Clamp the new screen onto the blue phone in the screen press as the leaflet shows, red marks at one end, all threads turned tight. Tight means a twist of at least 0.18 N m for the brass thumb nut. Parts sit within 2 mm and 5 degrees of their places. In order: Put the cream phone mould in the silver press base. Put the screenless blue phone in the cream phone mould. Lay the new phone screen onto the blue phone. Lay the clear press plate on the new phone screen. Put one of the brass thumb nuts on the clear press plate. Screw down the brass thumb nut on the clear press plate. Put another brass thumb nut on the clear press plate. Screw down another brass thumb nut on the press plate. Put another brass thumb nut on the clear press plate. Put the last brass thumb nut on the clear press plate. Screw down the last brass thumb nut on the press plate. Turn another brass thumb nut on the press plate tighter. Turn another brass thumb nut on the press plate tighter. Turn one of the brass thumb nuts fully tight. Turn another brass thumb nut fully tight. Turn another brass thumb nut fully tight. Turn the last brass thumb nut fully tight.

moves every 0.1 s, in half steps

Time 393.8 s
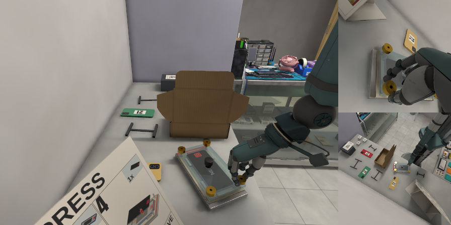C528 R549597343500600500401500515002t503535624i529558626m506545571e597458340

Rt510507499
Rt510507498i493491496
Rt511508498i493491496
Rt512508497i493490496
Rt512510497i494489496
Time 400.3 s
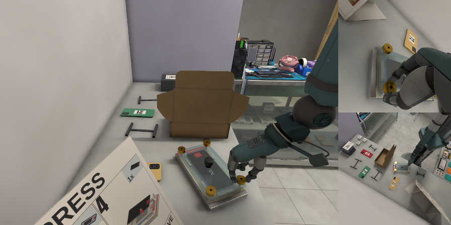C528 R549597343500600500401500515010t513529625i517564626m506545571e597458339

Rt504500499i498500499
Rt503497499i499502499
Rt502495499i499503499
Rt498496500i502502500
Rt491499500i508500500
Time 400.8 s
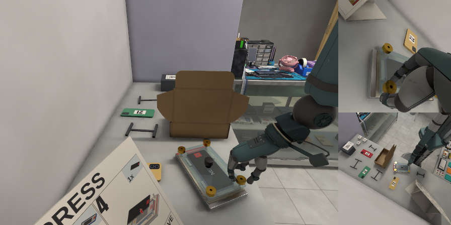C528 R549597343500600500401500515015t517526624i515567625m506545571e597458340

Rt485504500i513496500
Rt485508500i514493500
Rt491508500i508492500
Rt500510500i500491499
Rt507512499i494488497
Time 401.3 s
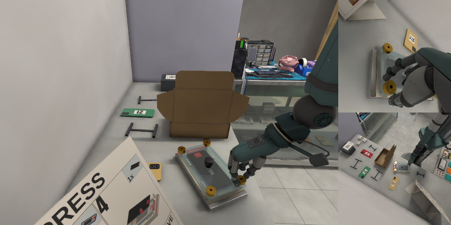C528 R549597343500600500401500515004t500533624i531559626m506545571e597458340

Rt509511498i493488496
Rt510507499i495491497
Ri495491497
Ri495491497
Rt509507499i494491497
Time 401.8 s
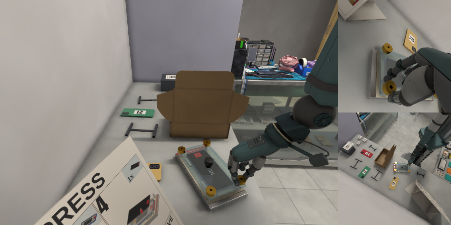C528 R549597343500600500401500515003t503534624i528559626m506545571e597458340

Rt510507498
Ri495491496
Rt510508498
Rt510509498i496490496
hold
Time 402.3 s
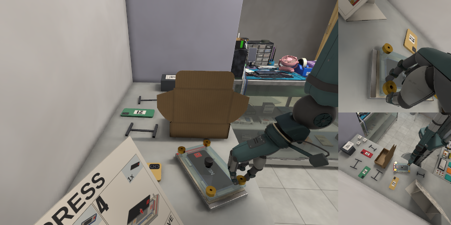C528 R549597343500600500401500515007t507532624i524562626m506545571e597458339

Rt500498500i499501500
Rt498496500i501503500
Rt497496500i502503500
Rt496499500i504500499
Rt494502500i505497499
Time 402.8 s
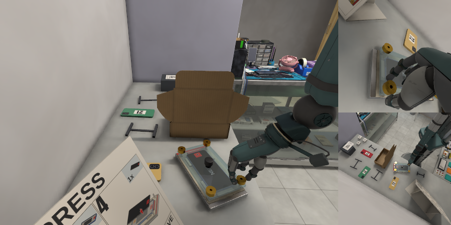C528 R549597343500600500401500515012t505527624i525565626m506545571e597458340

Rt493504500i506495500
Rt496505500i504495500
Rt501507499i500494499
Rt507510499i495490498
Rt510512499i493488497
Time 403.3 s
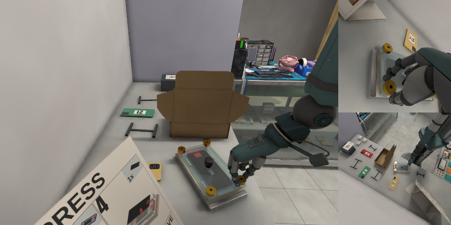C528 R549597343500600500401500515001t501535624i530558625m506545571e597458340

Rt510506500i494491498
hold
hold
Ri496491497
Rt508507499
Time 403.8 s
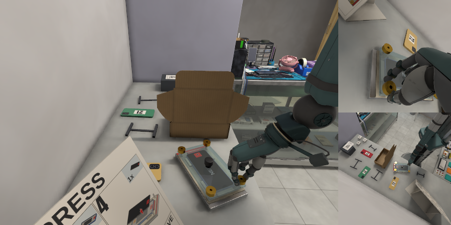C528 R549597343500600500401500515003t504534625i527559626m506545571e597458339

hold
hold
hold
R502502501i496491496
Rt505509498i496490496
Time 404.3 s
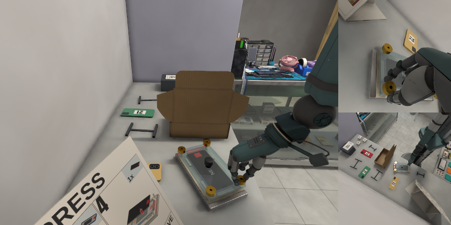C528 R549597343500600500401500515003t505534625i527559626m506545571e597458339

Rt501504499i499496498
Rt496498499i503501499
Rt496496500i503502500
Rt500494500i499504500
Rt507493500i494506500
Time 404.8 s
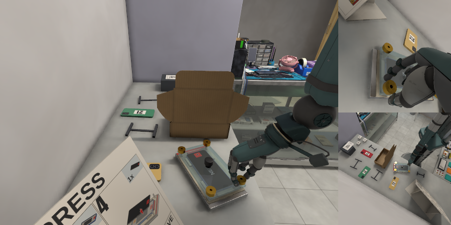C528 R549597343500600500401500515008t501530624i529562626m506545571e597458340

Rt512494500i489506500
Rt512496500i489504500
Rt499501500i499500500m500500501
Rt503500500i497501499m500499503
Ri497501499m500499504
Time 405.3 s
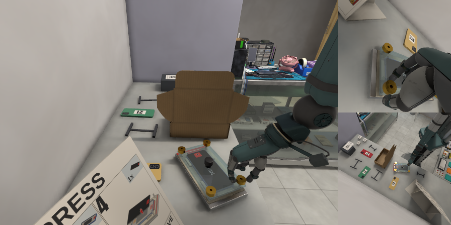C528 R549597343500600500401500515015t511526624i519567626m506545572e597458340

Rt505507500i496497500
Rt502505500i498497500
Rt501505500i500496500
Rt500499500i500497500
Rt501505499i501495499m500500499
Rt501510497i501490497m500500497
R500500500t502514496i502487496
Rm500500497
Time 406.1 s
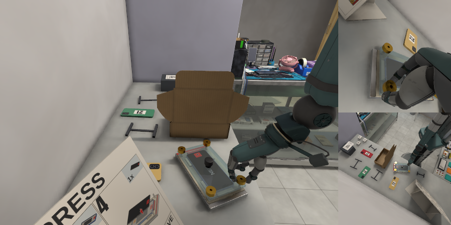C528 R549597343500600500401500515009t515530624i516564625m506544572e597458340

Rt501513496m500500497
Rm500500497
Rm500500497
hold
Rm500500497
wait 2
Rm500500497
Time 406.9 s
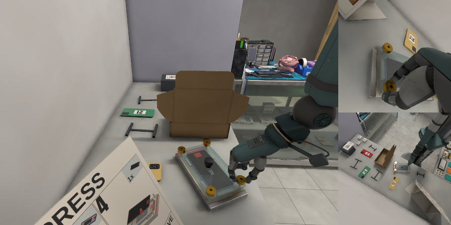C528 R549597343500600500401500515009t515531624i516564625m506544566e597458340

hold
hold
Rm500501498
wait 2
Rt501507498i501493498m500499502
Rt500496500i500504500m500499503
Rt498496500i501505500m500499504
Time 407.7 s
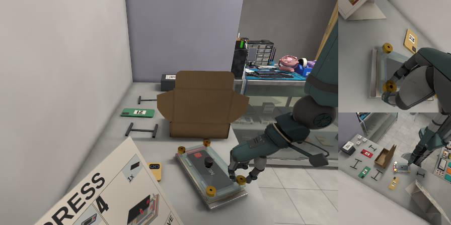C528 R549597343500600500401500515010t515529624i516565625m507544564e597458340

Rt493498500i506503500m500500503
Rt488502500i512498500
Rt486506500i514494500m500500502
Rt490508500i509492500
Rt499510500i502491499m500500502
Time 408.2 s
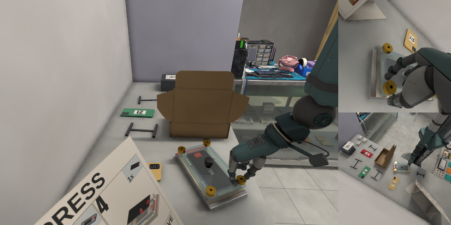C528 R549597343500600500401500515009t502530624i529564625m506544567e597458340

Rt508513499i495488497
Rt512514498i493486496
Rt512508499i494490497m500500501
hold
Rt512508498i494491496
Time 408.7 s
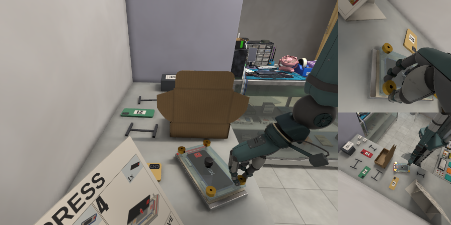C528 R549597343500600500401500515001t503536625i528559625m506544569e597458340

Rt512509497i493490495
Rt513510496i493490495
Rt514512496i494489496
Ri495488496
Rt512515495
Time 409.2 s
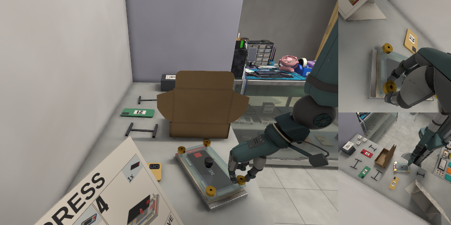C528 R549597343500600500401500515007t509531625i521563626m506544570e597458340

Ri498486496
Rt504500499i497501499
Rt503497499i498504499
Rt501496499i498505499
Rt496497500i503503500
